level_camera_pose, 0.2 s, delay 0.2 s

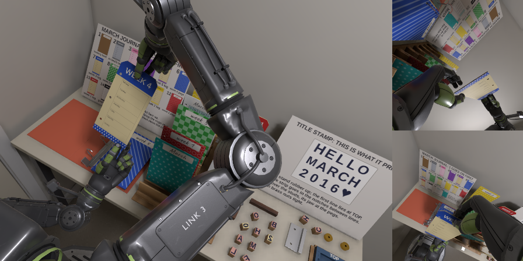R -58 418 491, -39 90 -20, 39 35 85, 0, tips 15 41 124, 24 52 125, 5 52 125, -10 43 56, -22 41 51. L -94 601 401, 35 -86 37, -34 -48 -81, 21, tips 15 -29 124, 24 -65 125, 6 -65 125, -10 -40 66, -22 -39 60. Base. Camera 824, 15 77 62, 98 -19 0
R486605373461590480539535585000t500500500i500500500m500500500r500500500l500500500 L476650350535414537466452419021t500500500i500500500m500500500r500500500l500500500 B500500500

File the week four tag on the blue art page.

R485604373461590480539535585000t504534482i495482491m499483489 L477649351535414536466452419009t500493500i500506500m500506500
